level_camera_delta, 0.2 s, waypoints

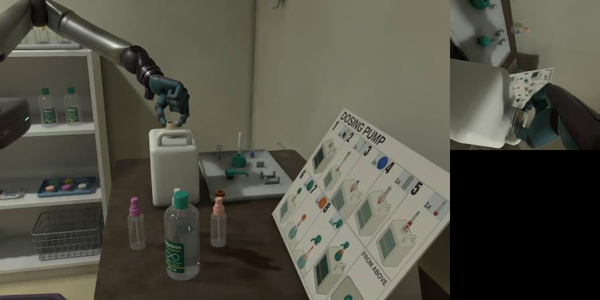R -129 278 969, 2 58 -81, 100 0 2, 13, tips 16 27 124, 15 64 125, 6 45 62, -10 43 56, -22 42 51. Base. Camera 475, 0 34 94, 100 -1 0

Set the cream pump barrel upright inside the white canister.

R500507499500500500487t502519494i502483494m500500500r500500500l500500500
